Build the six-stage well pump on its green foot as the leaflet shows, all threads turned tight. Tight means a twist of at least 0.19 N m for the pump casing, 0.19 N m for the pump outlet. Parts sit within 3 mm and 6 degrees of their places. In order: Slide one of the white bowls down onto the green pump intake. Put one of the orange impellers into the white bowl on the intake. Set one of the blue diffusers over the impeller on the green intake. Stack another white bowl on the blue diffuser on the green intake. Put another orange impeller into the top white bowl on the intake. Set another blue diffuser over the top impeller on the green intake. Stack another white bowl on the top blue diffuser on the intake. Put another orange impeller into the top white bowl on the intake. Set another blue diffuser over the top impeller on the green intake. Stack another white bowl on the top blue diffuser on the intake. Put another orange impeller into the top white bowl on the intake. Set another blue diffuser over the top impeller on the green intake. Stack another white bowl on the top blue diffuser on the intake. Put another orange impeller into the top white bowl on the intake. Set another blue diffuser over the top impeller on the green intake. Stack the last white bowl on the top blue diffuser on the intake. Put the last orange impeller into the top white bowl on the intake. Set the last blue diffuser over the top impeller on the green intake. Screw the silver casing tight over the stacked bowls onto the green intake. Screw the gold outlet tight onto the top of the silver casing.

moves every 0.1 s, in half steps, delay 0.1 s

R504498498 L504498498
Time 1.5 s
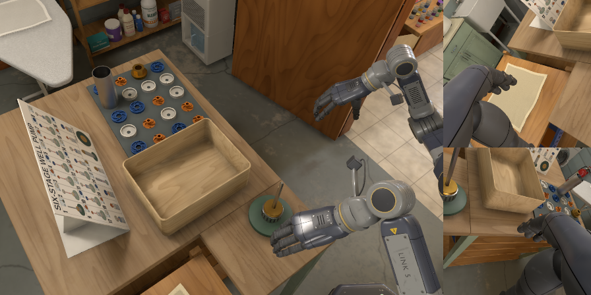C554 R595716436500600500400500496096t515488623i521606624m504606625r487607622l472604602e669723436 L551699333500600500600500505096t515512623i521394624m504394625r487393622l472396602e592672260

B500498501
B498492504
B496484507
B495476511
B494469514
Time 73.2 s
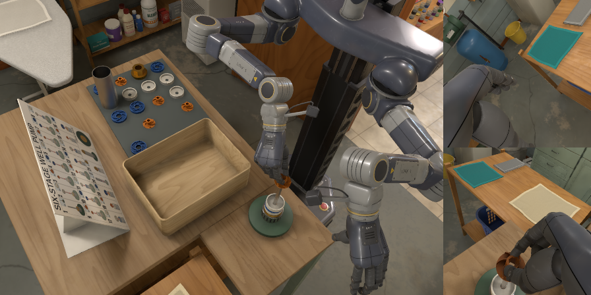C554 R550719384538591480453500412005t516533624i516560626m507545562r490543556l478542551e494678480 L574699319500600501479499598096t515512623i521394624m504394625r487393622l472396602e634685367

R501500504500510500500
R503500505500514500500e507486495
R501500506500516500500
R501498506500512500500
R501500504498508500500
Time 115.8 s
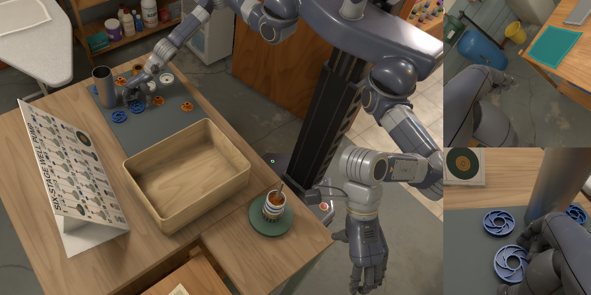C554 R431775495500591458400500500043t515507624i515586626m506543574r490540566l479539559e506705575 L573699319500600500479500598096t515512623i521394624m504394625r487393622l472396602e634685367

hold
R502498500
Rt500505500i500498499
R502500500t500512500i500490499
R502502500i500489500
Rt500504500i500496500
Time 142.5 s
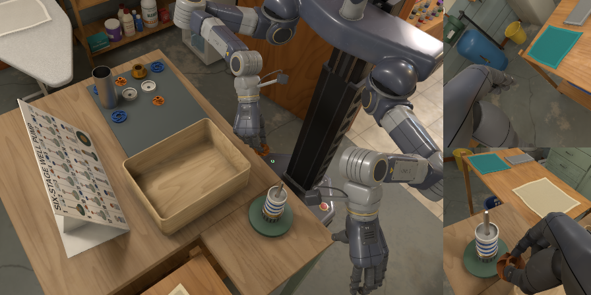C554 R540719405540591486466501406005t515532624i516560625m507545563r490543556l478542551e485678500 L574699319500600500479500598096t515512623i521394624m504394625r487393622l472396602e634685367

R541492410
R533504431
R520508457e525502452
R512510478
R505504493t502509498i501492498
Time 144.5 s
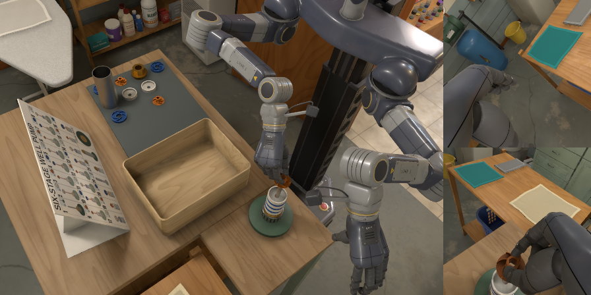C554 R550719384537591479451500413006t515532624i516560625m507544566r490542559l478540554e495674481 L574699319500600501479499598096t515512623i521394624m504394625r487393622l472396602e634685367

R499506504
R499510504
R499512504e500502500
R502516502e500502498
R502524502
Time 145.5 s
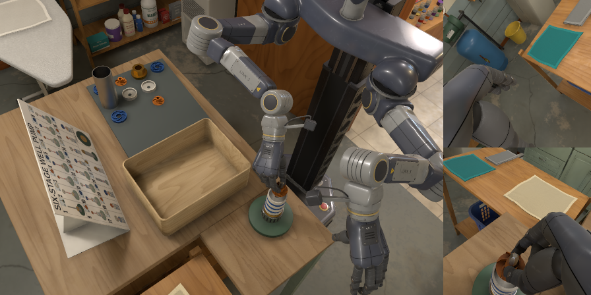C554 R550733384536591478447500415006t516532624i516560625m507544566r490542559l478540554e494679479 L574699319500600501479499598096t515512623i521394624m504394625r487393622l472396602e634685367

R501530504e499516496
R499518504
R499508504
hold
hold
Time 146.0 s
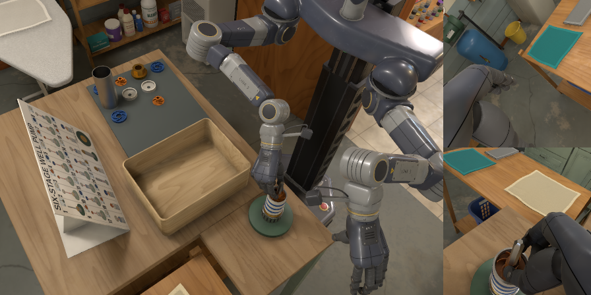C554 R550740384536591477447500415006t516532624i516560625m507544566r490542559l478540554e494682478 L574699319500600501479499598096t515512623i521394624m504394625r487393622l472396602e634685367

Rt500503499i501496499
R499496504t500501500i500499500
R499492504t500499500i500501500
R497488506t500498500i499502500
R490484510t500497500i499503500
R478482520t500496500i499504500
R459480537500506500500t500488500i500513500m500499503r500499503l500500502
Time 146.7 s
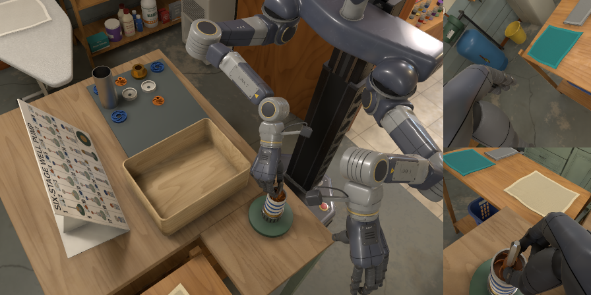C554 R548738386536591477447500415010t516529624i515563626m507544566r490542559l478540554e493681481 L574699319500600501479499598096t515512623i521394624m504394625r487393622l472396602e634685367

R444480553500512500500t500481500i500520500m500498504r500498503e472478562
R432482571500520500500t499482500i500519500m500498504r500498503e472474576
R427486586500528500500m500501505r500499503l500500502e472478588
R432490595500532500500e477482591
R440496597500536500500r500500502e484488585
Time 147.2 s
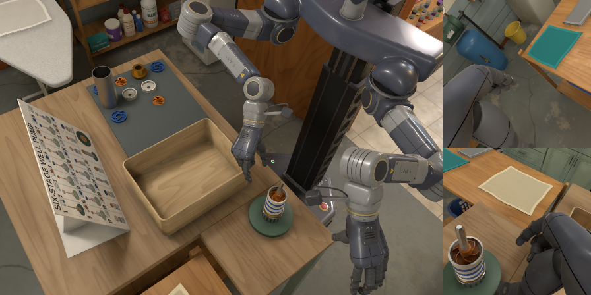C554 R532734401532591472435500424040t515509624i515585626m507542571r490539563l478540556e486676498 L574699319500600501479499598096t515512623i521394624m504394625r487393622l472396602e634685367

R447502600500538500500r500500502l501500502e483514582
R453504603500536500500e483540582
R455508603500536500500r500501501e487542583
R456510604500538500500l500499501e495530582
R458510604500538500500e502526586
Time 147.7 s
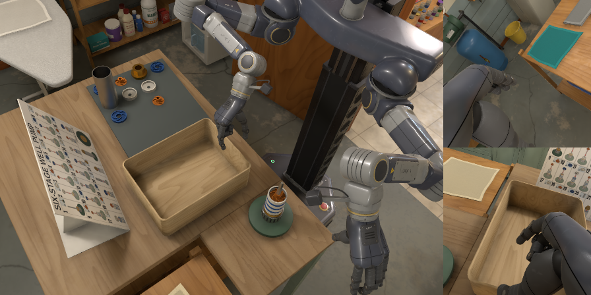C554 R516734430519590462411499454043t515507624i515586626m507544574r490540566l479540559e482682526 L573699319500600501479499598096t515512623i521394624m504394625r487393622l472396602e634685367

R458512604502538500500e510516587
R455516602502538500500e520508591
R453516601500538500500e531506595
R449516598500536500500e541510599
R446518596502536500500e547512598
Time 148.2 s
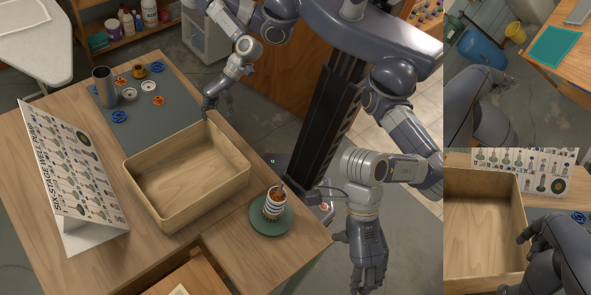C554 R503738458505590457401499488043t515507624i515586626m507544574r490540566l478539560e489685553 L573699319500600501479499598096t515512623i521394624m504394625r487393622l472396602e634685367

R438520594500536498500e564514603
R430520593500532500500e579512600
R421522589502524500500e590510598
R411522587500516500500e599508583
R402522582e590504563
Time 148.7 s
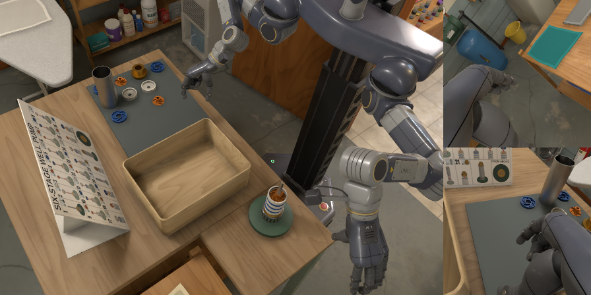C554 R485743481494590458401500515043t515507624i515586626m507544574r490540566l478539560e507688576 L574699319500600501479500598096t515512623i521394624m504394625r487393622l472396602e634685367

R397522575e566500541
R390522565e532500516
R386522558e504500501
R383520552e483500491
R383520548e470500484
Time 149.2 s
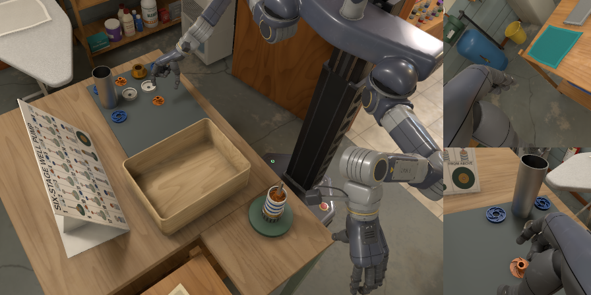C554 R452751501493590458402500518043t515507624i515586626m507544574r490540566l478539560e520688585 L573699319500600501479500598096t515512623i521394624m504394625r487393622l472396602e634685367

R382520545e458506476
R381520541e451510471
R380522535e442532463
R380522533e441552459
R385522530e440550452
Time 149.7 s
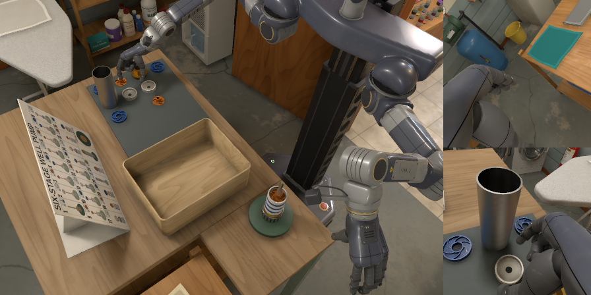C554 R422756513493590458402500517043t515507624i515586626m507544574r490540566l478539560e511691579 L573699319500600500479500598096t515512623i521394624m504394625r487393622l472396602e634685367

R395522528
R415518521
R438514515
R464510510
R483506505
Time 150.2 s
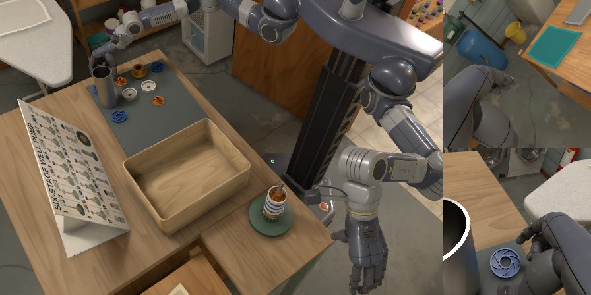C554 R394762521493590458402500518043t515507624i515586626m507544574r490540566l478539560e497705566 L573699319500600500479500598096t515512623i521394624m504394625r487393622l472396602e634685367

R494500501
hold
hold
hold
hold
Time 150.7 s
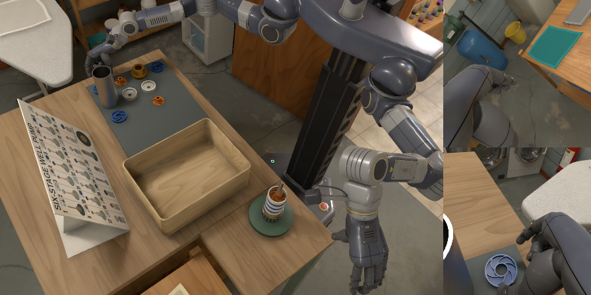C554 R393763521492590458402500518043t515507624i515586626m507544574r490540566l478539560e496706565 L573699319500600500479500598096t515512623i521394624m504394625r487393622l472396602e634685367

hold
R504498499
R505498497
R504498499
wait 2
R501506494
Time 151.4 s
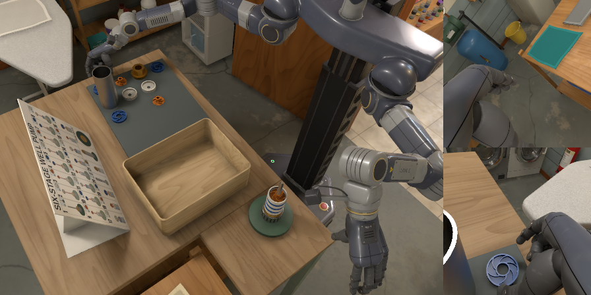C554 R393763521492590458402500518043t515507624i515586626m507544574r490540566l478539560e497706565 L573699319500600500479500598096t515512623i521394624m504394625r487393622l472396602e634685367

R500516488
R498528487
R498534491
R499536494e493514484
R503532496e492514486
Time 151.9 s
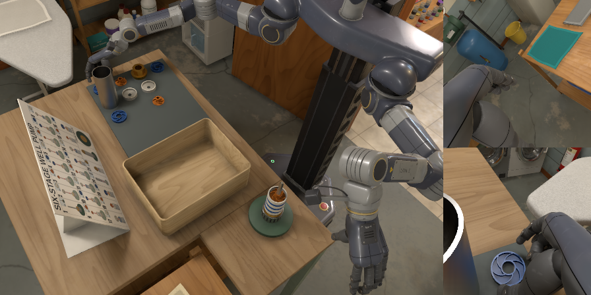C554 R392770518493590458402500517043t515507624i515586626m507544574r490540566l478539560e495710562 L573699319500600500479500598096t515512623i521394624m504394625r487393622l472396602e634685367

R502524500e499510492
R504518501e497510493
R502506500e499504496
Re499502496
R502496500502500500500
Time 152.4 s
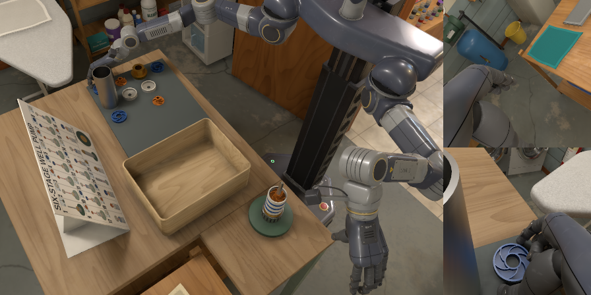C554 R392775518492590458402500518043t515507624i515586626m507544574r490540566l478539560e495712561 L573699319500600500479500598096t515512623i521394624m504394625r487393622l472396602e634685367

hold
hold
R502500500t500504500i500497500
Rt500512500i500490500
R502500500i500490500
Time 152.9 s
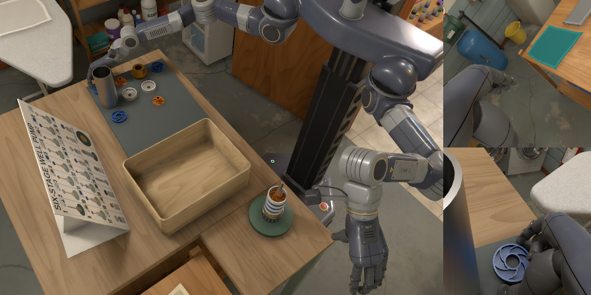C554 R392775518492591458402500518041t515508624i515584626m507544574r490540566l478539560e495712561 L573699319500600500479500598096t515512623i521394624m504394625r487393622l472396602e634685367

R502498500t500502500i500499500
R504488501t500504499i501496499m500500499r500500499l501500499
R508476503t500508499i501491499m500500497r500500497l501500497
R520458512500498500500t501510499i501490499
R537444521500496500500t501513499i501488499m500500497r500500497l501500497
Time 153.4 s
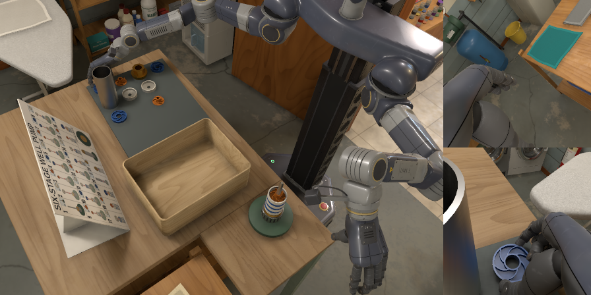C554 R393772519493591458402500517034t515513624i515580625m507544572r490540564l479539558e496709564 L573699319500600500479500598096t515512623i521394624m504394625r487393622l472396602e634685367

R564436526500492502500m500500497r500500497l501500498
R589434523498488500500m500500497l500500498e562458570
R607438505498486500500m500500497r500500497l500500498
R613444480500482500500
R608452453500478498500m500500497r500501497l500501498e550464536 Le494500499
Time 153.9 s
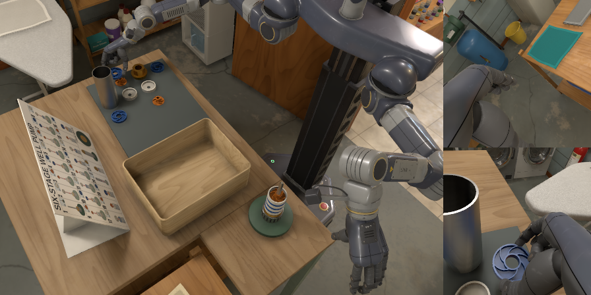C554 R415756522496590458400499508033t515514624i515580625m507544567r490540560l479539554e514698582 L573699320500600500479500598096t515512623i521394624m504394625r487393622l472396602e634685367

R600458431500476498500e529466518
R591464415498474498500m500500497l500501498e517470509
R586466406498474500500m500501498r499501498e500476498
R583468403500476500500e491472492
R581470401500476500500e477474482
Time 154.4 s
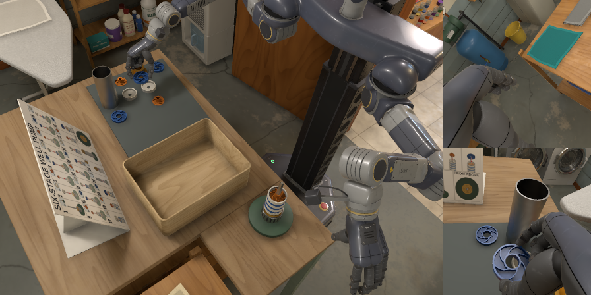C554 R441745501505591458401499486033t515514624i515580625m507545563r490541557l479541552e518689584 L573699319500600500479500598096t515512623i521394624m504394625r487393622l472396602e634685367

R580472399498474498500r500502499l500501499e469480478
R577472400498474498500e464478473
R577474400498476500500e458476464
R577474400500476500500e451478456
R579474403500476500500e448480450
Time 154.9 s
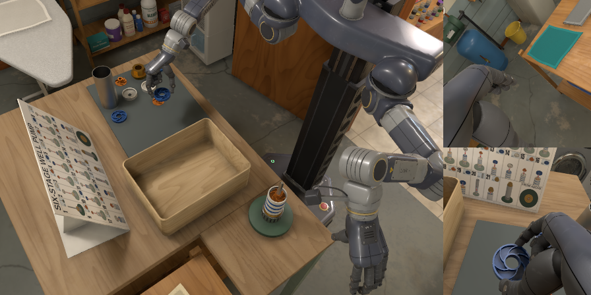C554 R460739477514591460406500465033t515514624i515580625m507545563r490543556l478542551e510683578 L573699319500600500479500598096t515512623i521394624m504394625r487393622l472396602e634685367

R581474403500476500500
R583474403498476500500e441510436
R583474403498476500500e438520430
R584474406500476500500e436526415
R586472408500476500500e442518406
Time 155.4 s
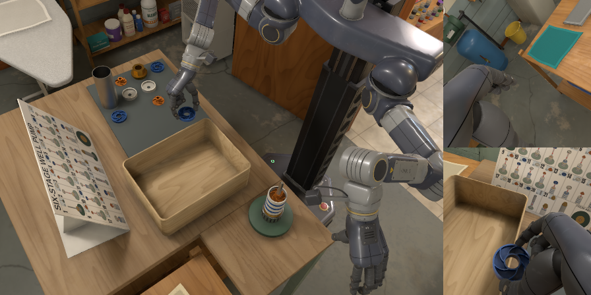C554 R485731447524591465418500443033t515514624i515580625m507545563r490543556l478542551e492683557 L573699319500600500479500598096t515512623i521394624m504394625r487393622l472396602e634685367

R586474408498476500500e448524397
R588474408498476500500
R590476411500476500500
R589478413500476500500e483482381
R592478411498476500500e493482383
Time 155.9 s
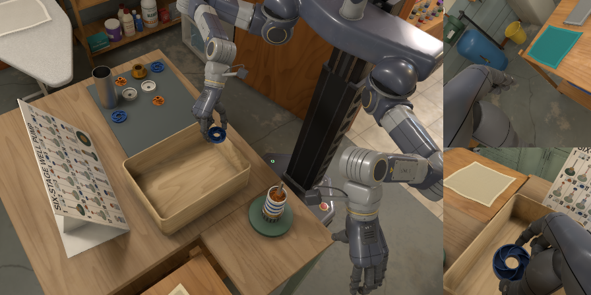C554 R509725421531591472433500426033t515514624i515580625m507545563r490543556l478542551e482684526 L573699319500600500479500598096t515512623i521394624m504394625r487393622l472396602e634685367

R594478411498476500500e504484381
R593482413500480500500e514488381
R593484415500484500500e526488381
R590490421498486500500e535492388
R582494430498490500500e538496403
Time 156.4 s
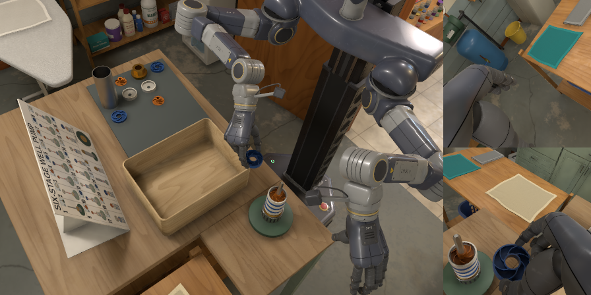C554 R532720399536591478447501415033t515514624i515580625m507545563r490543556l478542551e485680499 L574699319500600501479500598096t515512623i521394624m504394625r487393622l472396602e634685367

R567502445498494500500e534502423
R550506460498496500500e529506442
R531506477
R516506489
hold
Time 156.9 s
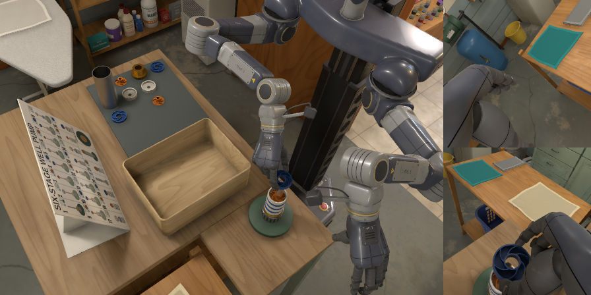C554 R549721384537591480453500412033t515514624i515580625m507545563r490543556l478542551e494680480 L574699319500600501479499598096t515512623i521394624m504394625r487393622l472396602e634685367

R502500502
hold
hold
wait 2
R499500506
R499500508
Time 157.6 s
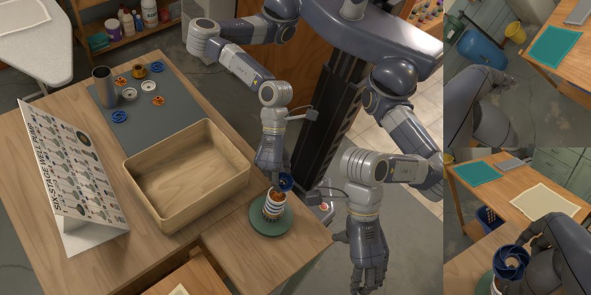C554 R550722384538590480453500412033t515514624i515580625m507545563r490543556l478542551e494680480 L574699319500600501479499598096t515512623i521394624m504394625r487393622l472396602e634685367

R499498506
hold
hold
R501500504
R501502506
R501506506
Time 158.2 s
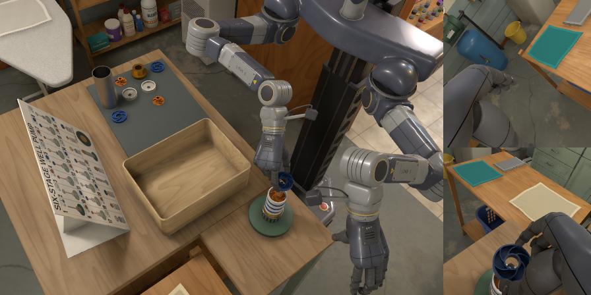C554 R550722384538590480453500412033t515514624i515580625m507545563r490543556l478542551e493680480 L574699319500600501479499598096t515512623i521394624m504394625r487393622l472396602e634685367

R501510504
R500518502
R500524502
R501534504e498514498
R501546504e498518498
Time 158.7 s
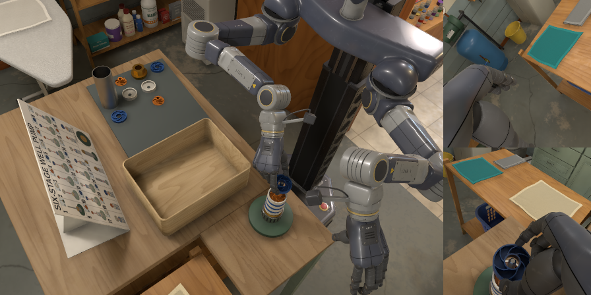C554 R550728385538590480453500412033t515514624i515580625m507545563r490543556l478542551e493683480 L574699319500600501479499598096t515512623i521394624m504394625r487393622l472396602e634685367

R499548504e499524496
R499540504t502512499e499524496
R499528504e501514496
R502520502
R502514502
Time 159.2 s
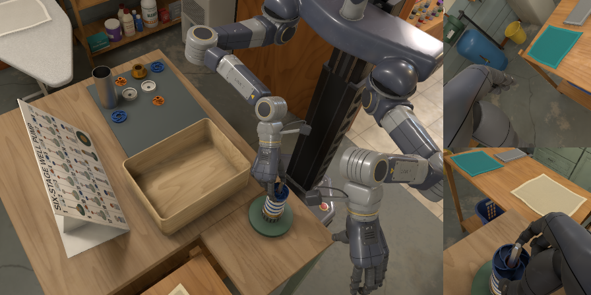C554 R550738385538590480453500412033t516514624i515580625m507545563r490543556l478542551e492688479 L574699319500600501479499598096t515512623i521394624m504394625r487393622l472396602e634685367

R499510504
R499504504
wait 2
Rt500506499i500494499
R500496502t499500500i500499500
R499492504t500498500i500502500
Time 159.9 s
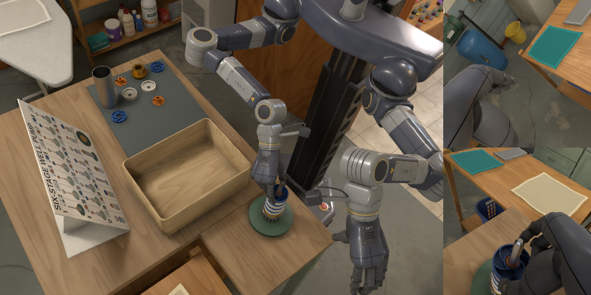C554 R550740385538590480453500412035t516513624i515580625m507545563r490543556l478542551e492689479 L574699319500600501479499598096t515512623i521394624m504394625r487393622l472396602e634685367

R497488506t500498500i500503500
R488484512t500497500i500504500
R476480522t500495500i500505500m500499503r500499502l500499501
R460480541i500503500m500499506r500497503l501498505e474488550
R444484563m500500506r500499505l500499504e466488575
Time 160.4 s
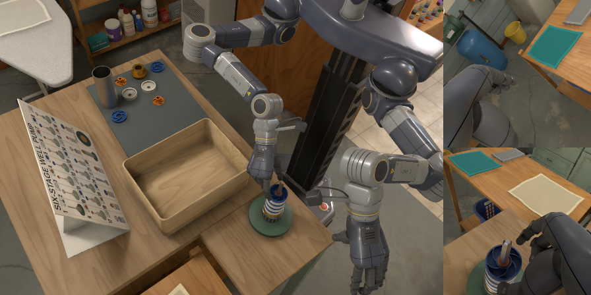C554 R544736389537591480453500412042t516508624i515586625m507544566r490542557l478540552e489687486 L574699319500600501479499598096t515512623i521394624m504394625r487393622l472396602e634685367

R428488582500498500500t499499500m500500506r500499503l501498504e461498601
R419492597m499500505r500501504l501499504e463504623
R418496603r500501504l501500504e474508631
R418498603500498500500m500500502r500501503e488512634
R418502605r500500502l500500502e501518638
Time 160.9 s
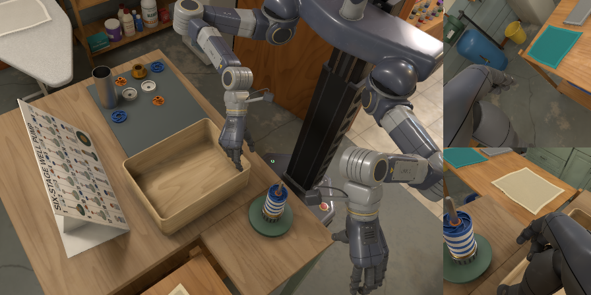C554 R525734412537591480453499412043t515507624i515586625m506544573r490542563l479539558e481687512 L573699319500600501479499598096t515512623i521394624m504394625r487393622l472396602e634685367

R418504605502498500500e514526637
R418508605r500499501e527534631
R418512605500498498500e538544623
R418512603500496500500r500499501e546548606
R418516603e552550593
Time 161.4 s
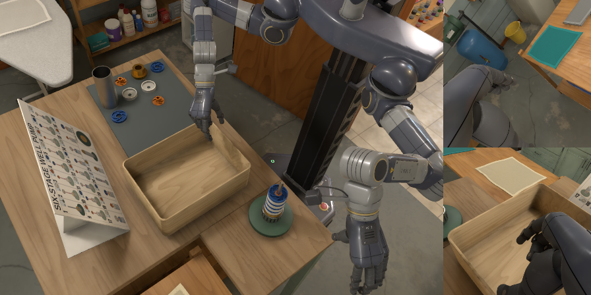C554 R500736443538590480455500411043t515507624i515586625m506544574r490541565l479539560e489697555 L573699319500600501479500598096t515512623i521394624m504394625r487393622l472396602e634685367

R420520603e555548579
R420522603502498500500e553544565
R420524603e548538549
R420526601500496500500e542532538
R420530601e534528527
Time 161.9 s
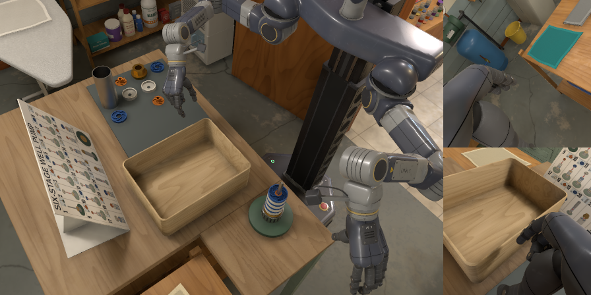C554 R477743471539590481456500410043t515507624i515586625m506544574r490540566l479539560e504709573 L573699319500600501479500598096t515512623i521394624m504394625r487393622l472396602e634685367

R420530601e525522517
R422532602502498502500e517518509
R423534600e506514501
R423534600502498500500e492510490
R423534598e484504485
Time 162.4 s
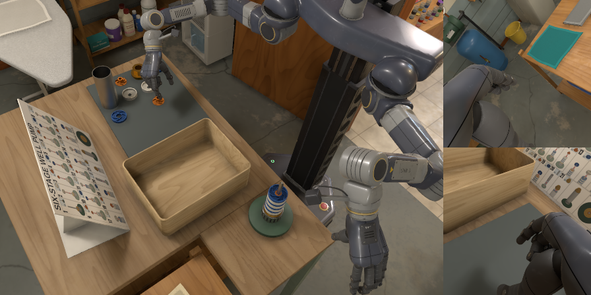C554 R455752499539590482458500409043t515507624i515586625m506544574r490540566l479539560e508715575 L573699319500600500479500598096t515512623i521394624m504394625r487393622l472396602e634685367

R426536594e475500479
R431536589502498502500e469498472
R442530575e467494470
R455524557
R473516538
